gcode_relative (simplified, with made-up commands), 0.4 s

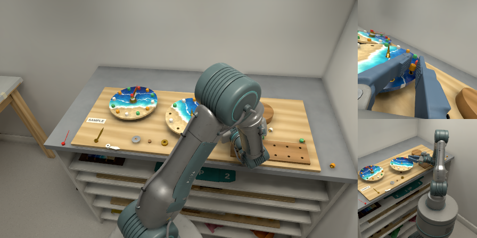R 538 -129 98, 81 58 -4, 58 -82 0, 14. Base. Camera -201 -171 789, 68 19 -71, 21 -98 -5

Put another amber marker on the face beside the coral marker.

G91 G1 X-0.5 Y-0.2 Z-1.2 A0.0 B0.0 C0.0 S10.9
